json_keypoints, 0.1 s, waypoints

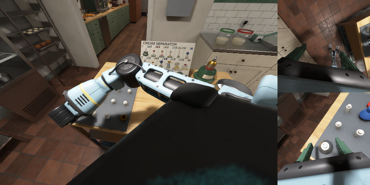R 600 34 911, 70 -11 -71, -15 -99 0, 75. L 472 410 1160, 0 0 -100, 0 -100 0, 110. Base. Head -40 48. Camera 137 -51 1380, 51 -43 -74, -64 -77 0
{"right": {"points": [516.6, 47.1, 995.9, 607.6, 81.0, 911.0, 593.4, -12.8, 911.3]}, "left": {"points": [472.5, 410.3, 1280.3, 472.4, 345.5, 1160.2, 472.4, 475.5, 1160.4]}, "base": [0.0, 0.0, 0.000], "head": [-0.698, 0.836]}

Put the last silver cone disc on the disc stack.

{"right": {"points": [517.6, 46.8, 991.8, 609.0, 80.8, 907.3, 594.7, -13.0, 907.4]}, "left": {"points": [472.6, 410.5, 1280.4, 472.6, 345.5, 1160.4, 472.7, 475.5, 1160.4]}, "base": [0.0, -0.2, 0.000], "head": [-0.694, 0.836]}
